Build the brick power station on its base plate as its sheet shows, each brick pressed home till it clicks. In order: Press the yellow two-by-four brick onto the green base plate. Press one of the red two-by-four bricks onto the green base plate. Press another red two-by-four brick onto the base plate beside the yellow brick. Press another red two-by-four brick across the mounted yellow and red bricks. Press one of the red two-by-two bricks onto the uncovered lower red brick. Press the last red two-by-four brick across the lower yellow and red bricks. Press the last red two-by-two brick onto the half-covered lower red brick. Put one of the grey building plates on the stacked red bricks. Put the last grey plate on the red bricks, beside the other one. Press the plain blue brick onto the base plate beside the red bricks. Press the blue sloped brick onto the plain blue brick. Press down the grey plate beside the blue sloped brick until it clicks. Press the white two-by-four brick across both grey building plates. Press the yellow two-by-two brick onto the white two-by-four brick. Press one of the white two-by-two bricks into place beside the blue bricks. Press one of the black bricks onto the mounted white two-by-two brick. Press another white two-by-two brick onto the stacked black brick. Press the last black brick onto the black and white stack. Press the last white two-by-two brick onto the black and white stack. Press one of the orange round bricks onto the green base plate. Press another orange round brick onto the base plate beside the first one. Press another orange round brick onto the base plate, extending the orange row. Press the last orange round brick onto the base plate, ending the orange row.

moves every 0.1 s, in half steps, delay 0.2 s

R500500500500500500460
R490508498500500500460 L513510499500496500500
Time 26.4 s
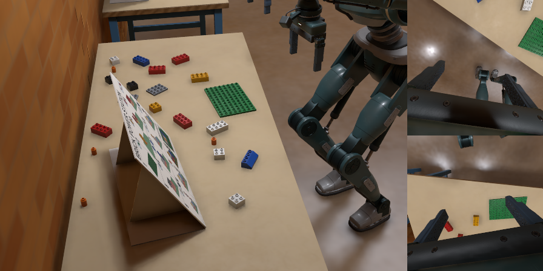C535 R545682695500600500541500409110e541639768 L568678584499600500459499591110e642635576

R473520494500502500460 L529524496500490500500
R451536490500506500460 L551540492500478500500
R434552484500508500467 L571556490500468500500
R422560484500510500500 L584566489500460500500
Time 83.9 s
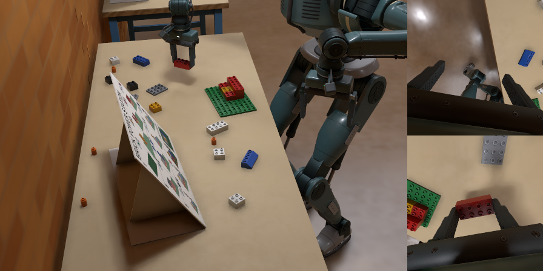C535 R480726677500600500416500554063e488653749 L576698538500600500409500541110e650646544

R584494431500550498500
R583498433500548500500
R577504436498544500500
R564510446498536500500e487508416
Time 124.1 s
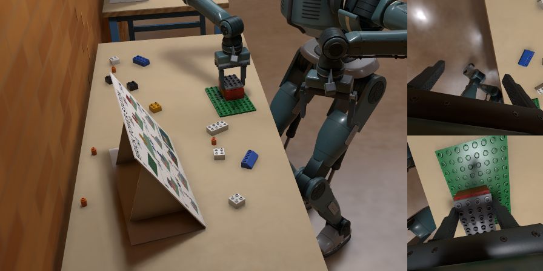C535 R520734649500600500404500474063e477658707 L576698538500600500409500541110e650646544

R500504502500500500508
hold
hold
R502492502
R502472502
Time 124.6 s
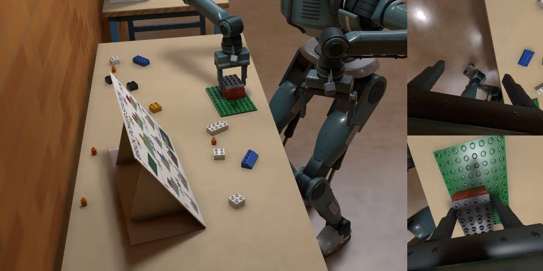C535 R519734649500600500404500474070e477658708 L576698538500600500409500541110e650646544

R497458504
R488456510500504500500
R468464524500510500511
R448474542500514500500e506476579
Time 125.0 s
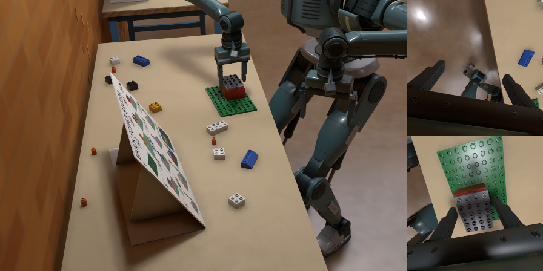C535 R519729650500600500404500474071e477656709 L576698538500600500409500541110e650646544

R431486555500520500500
R422494563500524500500
R417500567500524500500
R416502569502526500500
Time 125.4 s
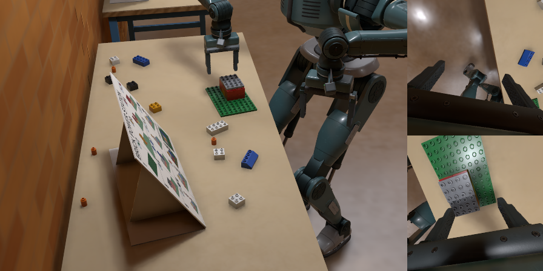C535 R509723658500600499401500484082e479651725 L576698538500600500409500541110e650645544

R416504569502528500500
R416504569500530500500
R416504569500530500500
R416504569502530500500
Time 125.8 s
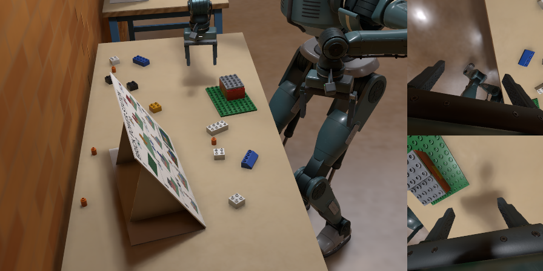C535 R491723673500600500400500504082e486652746 L576698538500600500409500541110e650646544

R417504567502530500500
R417504567500530500500
R417504567500530502500
R416504569500528502500
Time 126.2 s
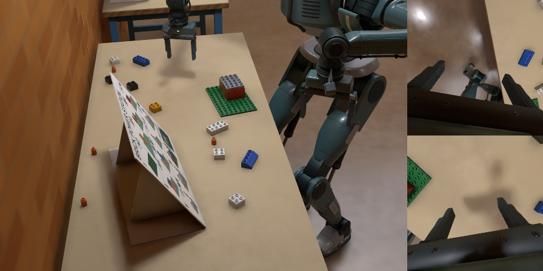C535 R475724686501600500403501524082e494653758 L576698538500600500409500541110e650646544

R418506569502528500500
R419506567502528500500
R417508567500526502500
R420512563500524502500
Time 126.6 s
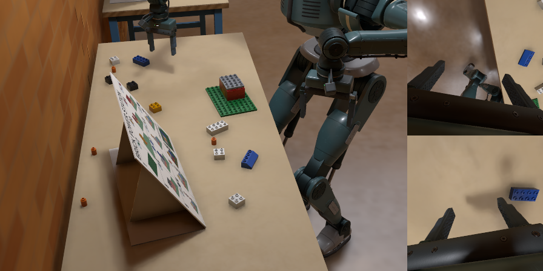C535 R455725703501600500412501547082e498653762 L576698538500600500409500541110e650645544

R429518557502520500500
R444524546502516500500
R461530531502510502500e487500485 Le500500502
R481532514500506502500e490500488
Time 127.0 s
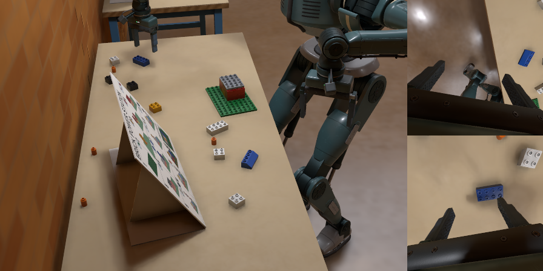C535 R438728716501600500422501562082e496654760 L576698538500600500409500541110e650645544

R493524505500504502500
hold
hold
hold
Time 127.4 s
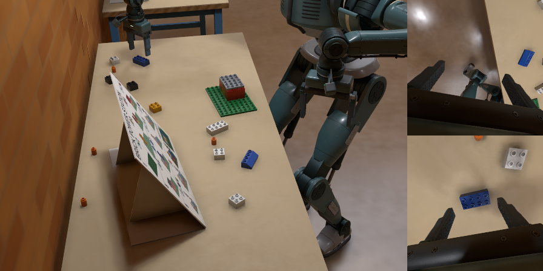C535 R433733721500600500425501566082e494655757 L576698538500600500409500541110e650645544

hold
R500520500500498500500
R500538500
R500542500
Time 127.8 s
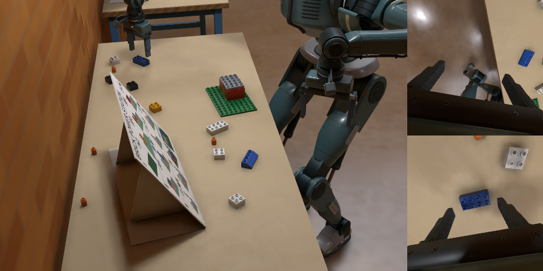C535 R433734721500600500425500567082e494655757 L576698538500600500409500541110e650645544

R500536500500498500500
R502522500
hold
R500500500
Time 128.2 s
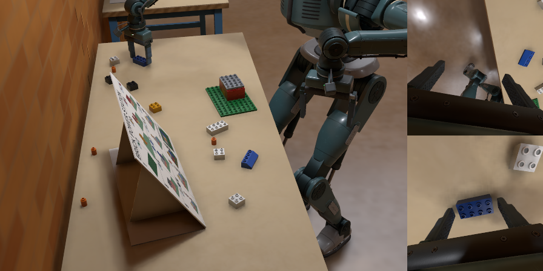C535 R433743721500600500424500565082e492657755 L576698538500600500409500541110e650645544

R500500500500500500472
hold
hold
hold
hold
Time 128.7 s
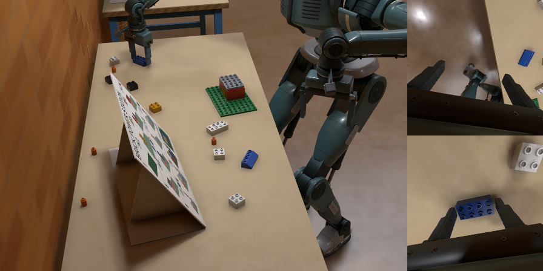C535 R433743721500600500424500565069e492657755 L576698538500600500409500541110e650645544

hold
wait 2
R500476500
R500454498
R506446493500498500500
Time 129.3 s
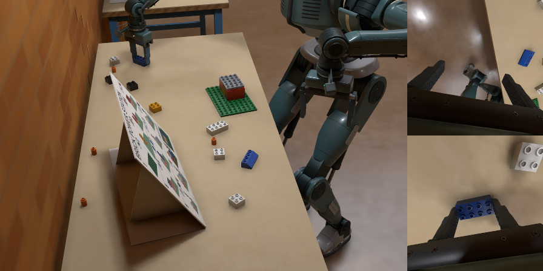C535 R433743721500600500424500565062e492657755 L576698538500600500409500541110e650645544

R515450485500494500500
R536458466500490500500
R558468447500486498500
R571478435500482498500
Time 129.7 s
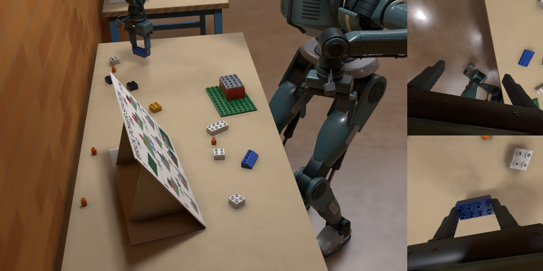C535 R435733719500600500423500564062e495655758 L576698538500600500409500541110e650645544

R576486430500478498500
R581490425500476500500
R581492425498476500500e492492490 Le500502500
R580494427498474498500
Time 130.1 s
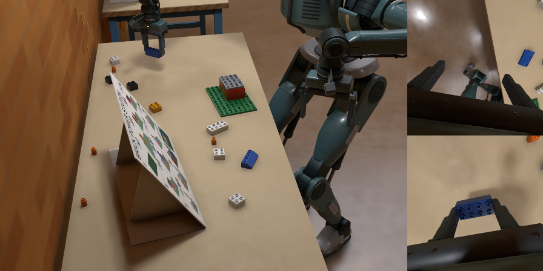C535 R451727704500600500414500551062e497654761 L576698538500600500409500541110e650645544

R581494425500474498500
R580494427500474498500
R581494425498472500500
R580494427498472500500e469492451
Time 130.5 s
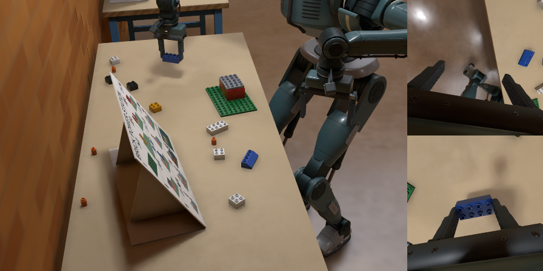C535 R469725688500600500406500534062e494653757 L576698538500600500409500541110e650646544

R580494427500472498500e463490441
R579492424500474498500e462492429
R581494425500474500500e462494417
R580492427498474500500e467494412 Le500504500
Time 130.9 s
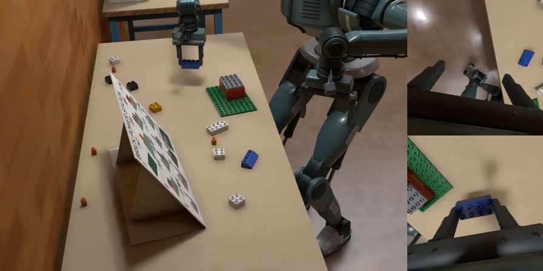C535 R484724674500600500401500516062e487652746 L576698538500600500409500541110e650646544

R581492425498474498500
R579494426500476498500
R580496427500476500500
R580502429498478500500
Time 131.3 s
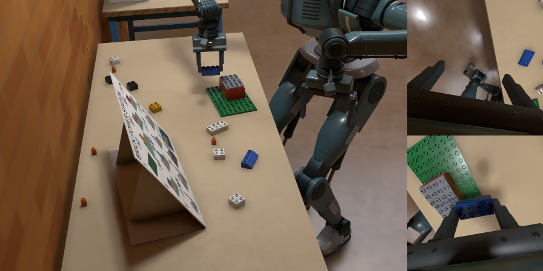C535 R503722656500600500400500494062e479650727 L576698538500600500409500541110e650646544

R571510435498480500500e501504398
R556520448498484500500
R538530465500490500500
R520546484500494498500
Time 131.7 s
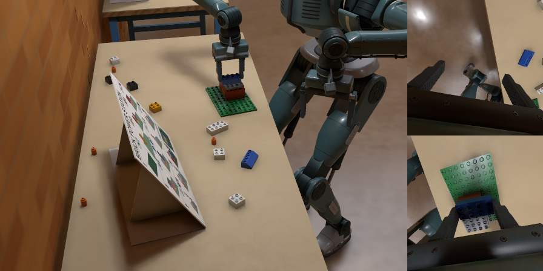C535 R519724641500600500403500478062e477651703 L576698538500600500409500541110e650646544

R507558495498494500500
R500556500
R500544500
R498524500
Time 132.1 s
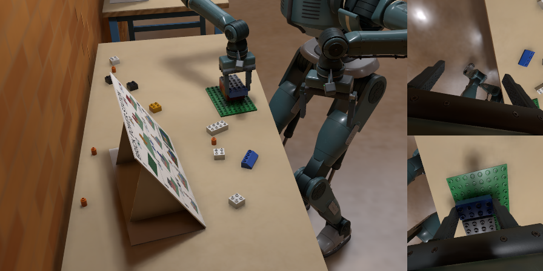C535 R523734638500600500404500473062e479657694 L576698538500600500409500541110e650646544

hold
hold
hold
R503502507
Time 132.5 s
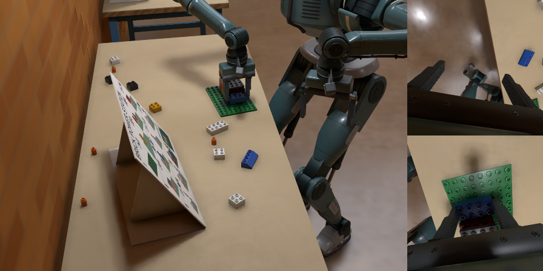C535 R523739638500600499404500473062e479661694 L576698538500600500409500541110e650646544

R504506511
R502508511
R499508504
R500506500
R500508500
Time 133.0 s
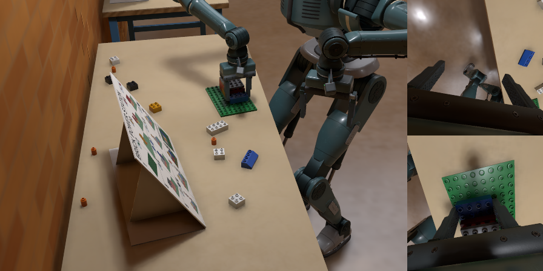C535 R523740639500600499404500473062e479661695 L576698538500600500409500541110e650646544

R500514500
R500518500
R500526500
R500530502
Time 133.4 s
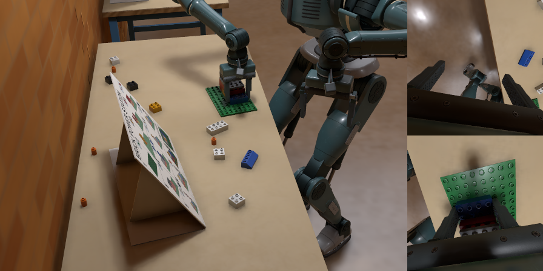C535 R523741639500600499404500473062e479662695 L576698538500600500409500541110e650646544

R500526502
R500524502
R500514502
R500504502
R500502502
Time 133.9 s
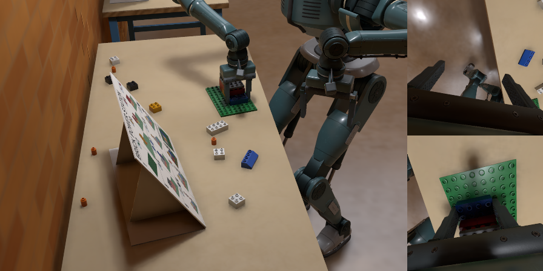C535 R523741639500600499404500473062e479663695 L576698538500600500409500541110e650646544

hold
hold
hold
R500502500500502498510
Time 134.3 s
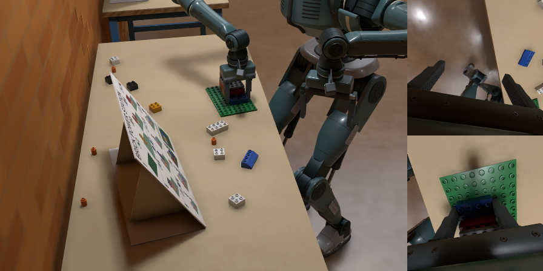C535 R523741639500600499404500473062e479663695 L576698538500600500409500541110e650646544

R500502500500502498509
hold
hold
R500496500e498488498 L498502502500498500472
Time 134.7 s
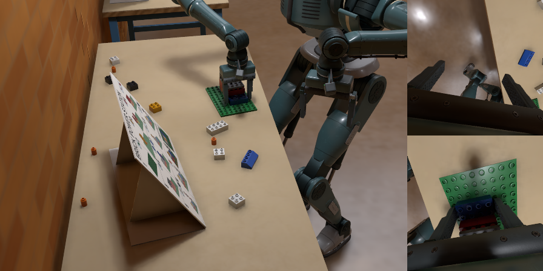C535 R523742639500600499404500474071e479663695 L576698538500600500409500541110e650646544

R500476500e498480500 L482512509500488500500
R500454500e497472504 L462522515500474500500
R498440500 L445530519500460500500
R497434504 L438534524500450500500
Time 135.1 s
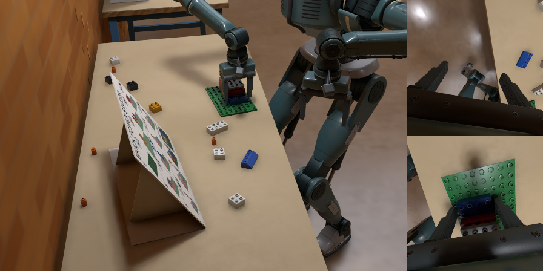C535 R523738639501600499404500474071e479661695 L573700539500600500406500535093e649645543

R482440517 L438534524500446502500
R464450535 L440532524500446502500
R444458554 L444530523500446502500
R431464565 L447530522500446500500
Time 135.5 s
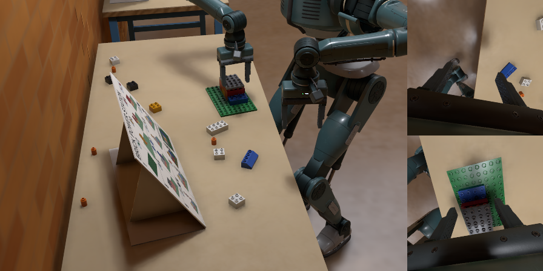C535 R522726641500600499404500474071e478653699 L562706543500600500400500503082e635641540

R424470572 L447530522500446500500e435492497
R421474576 L445530521500444502500e434492501
R423476576502500500500 L445532521500444502500
R423476578e538494604 L447534522500446500500
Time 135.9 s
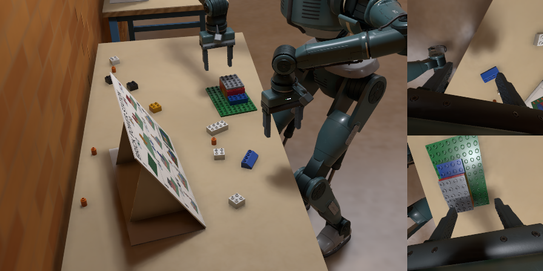C535 R506717656501600499404500474071e478648722 L548713549501600500409501459082e621640538

R421476576e542494594 L445536521500446502500
R421478576 L445540521500446502500
R421478576 L447546522500448500500
R423480574 L453550519500452500500
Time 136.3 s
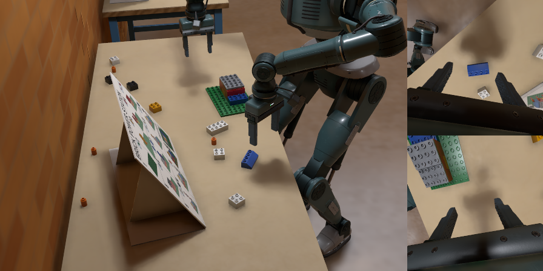C535 R489712673501600499404501474071e486648745 L536721553500600500433500425082e607641539

R431480567 L469546512500466502500
R439482559 L487538505500480502500
R452486545502500502500 L496522501
R467490532 L500508500
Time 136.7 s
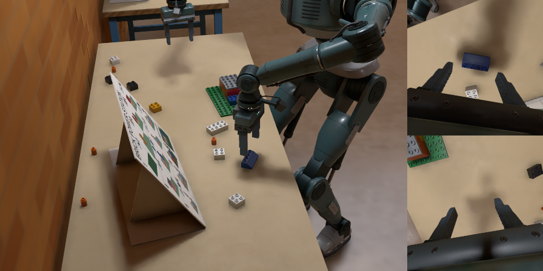C535 R475708687501600499404501474071e495650759 L528730557501600500457500410082e594645542

R482494517
hold
hold
hold
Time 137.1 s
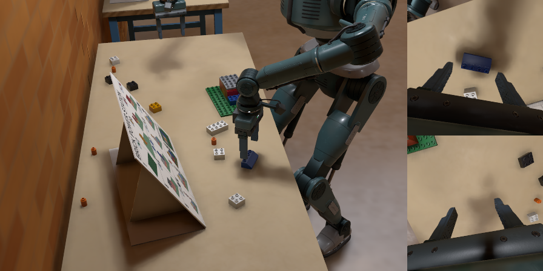C535 R468706694500600500404500474071e498651762 L527733557500600500461500408082e593647542

hold
hold
R502502498
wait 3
L500514498
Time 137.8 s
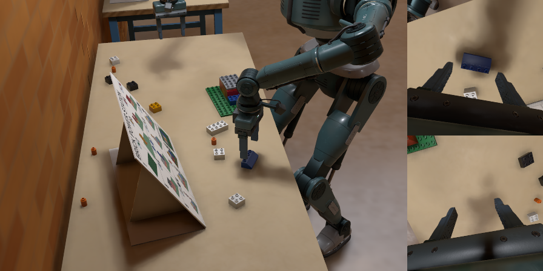C535 R468706694500600500404500474071e498651762 L527733557500600500461500408082e593647542

L499528496500498500500
L500538498
L500540500
L500534500
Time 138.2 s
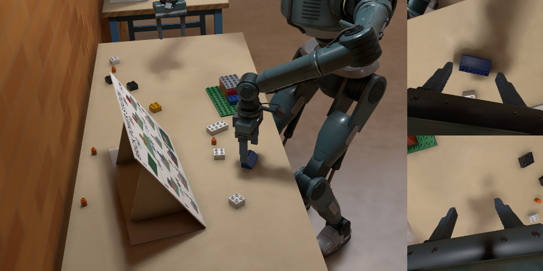C535 R468706694500600500404500474071e498651762 L527737556500600500462500408082e593648542

L500526500
L500514500
L500504500
hold
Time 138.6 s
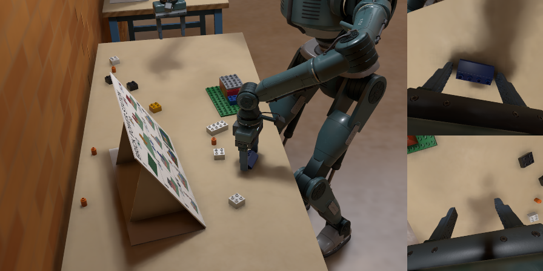C535 R468706694500600500404500474071e498651762 L527743556500600500462500408082e591652543

L500500500500500500472
L500500500
hold
hold
hold
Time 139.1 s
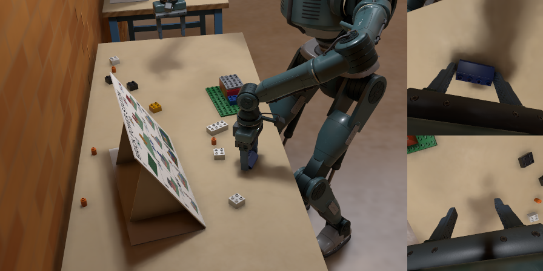C535 R468706694500600500404500474071e498651762 L527744556500600500462500408068e591653543

hold
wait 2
L500478500e500484500
L500456500e504472499
L499448506500502500500
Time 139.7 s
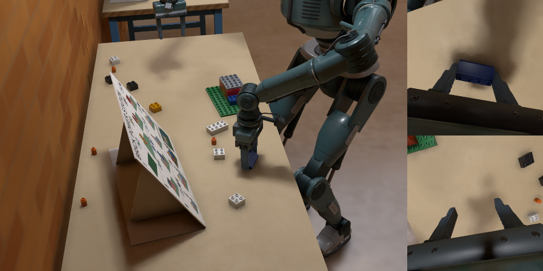C535 R468706694500600500404500474071e498651762 L527744556500600500462500408063e591653543

L501450516500506500500
L498454540500514500500
L496464567500520500500
L496472589500524498500
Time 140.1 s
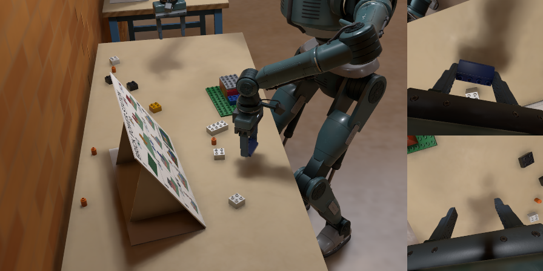C535 R468706694500600500404500474071e498650762 L527734558500600500460500409063e593647542

L496476599500528498500
L495480605500532500500e454482525
L495484605502534500500e451482529
L495486605502536500500
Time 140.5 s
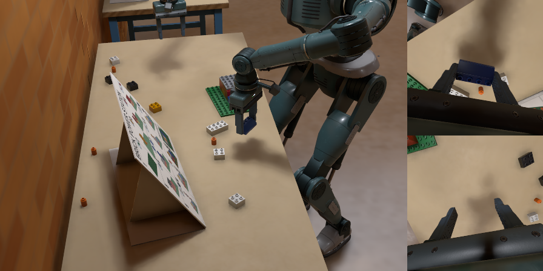C535 R468706694500600500404500474071e498650762 L526726578500600500442500419063e587643545

L495486603502536500500
L495486605500534500500
L495486605500534500500
L497486605500534500500
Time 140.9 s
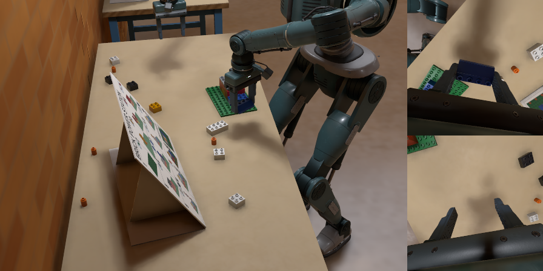C535 R468706694500600500404500474071e498651762 L525723601500600500422500437063e576640552

L495488605502534500500
L496494599502530500500e444500564
L495500591500524500500e451502561
L497510575502520500500e460508553
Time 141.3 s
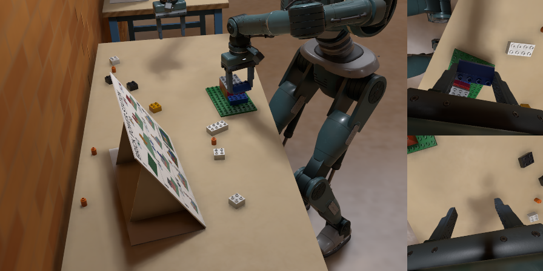C535 R468706694500600500404500474071e498651762 L524721624500600500409500459063e563639564

L497520555502516500500e472514539
L498530528500510500500
L500532510500504500500
L502520502
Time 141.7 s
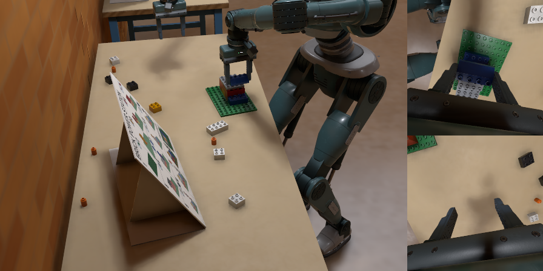C535 R468706694500600500404500474071e498651762 L523723637500600500404500471063e554641575

L500508500
hold
L500500500
L500500500
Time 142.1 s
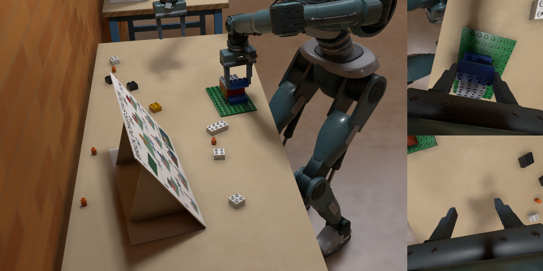C535 R468706694500600500404500474071e498651762 L523727639500600500404500473063e553643577

L497508493
L494518489
L495528493
L498532498
L502522500
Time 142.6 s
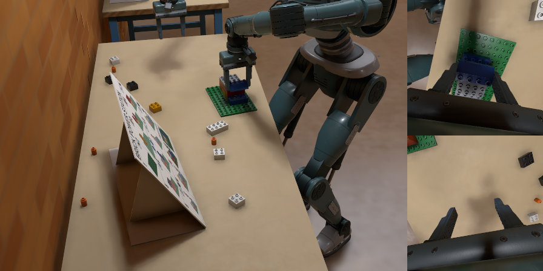C535 R468706694500600500404500474071e498651762 L523729637500600500404500473063e553645577

hold
L500500500
hold
hold
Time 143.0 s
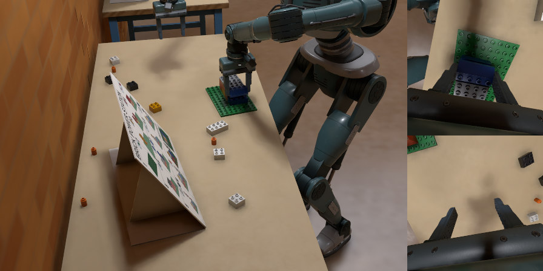C535 R468706694500600500404500474071e498651762 L523734637500600500404500473063e552647577

L499504506
L498508510
L498508508
L500508502500498500500
L500508500
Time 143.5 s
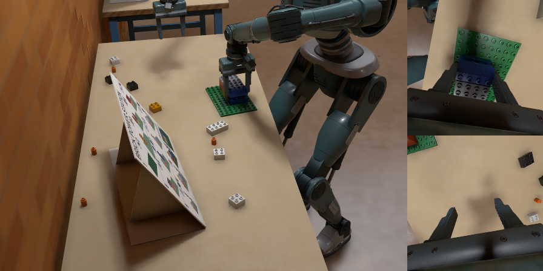C535 R468706694500600500404500474071e498651762 L522735638500600500404500473063e552648578

L500510500
L500514500
L502516500
L500520500
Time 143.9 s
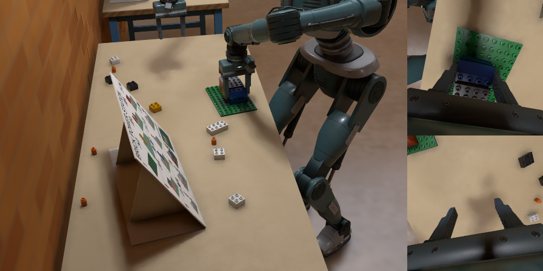C535 R468706694500600500404500474071e498651762 L522737638500600500404500472063e552649578

L500526500
hold
hold
L500510500
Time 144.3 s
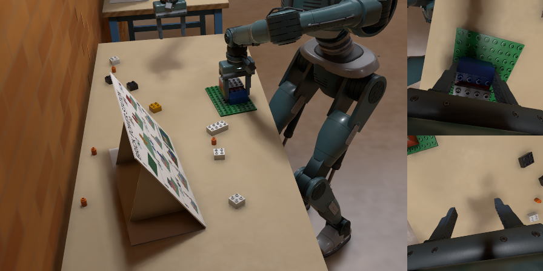C535 R468706694500600500404500474071e498651762 L522738638500600499404500472063e551650579

L500500500
L500498500
hold
hold
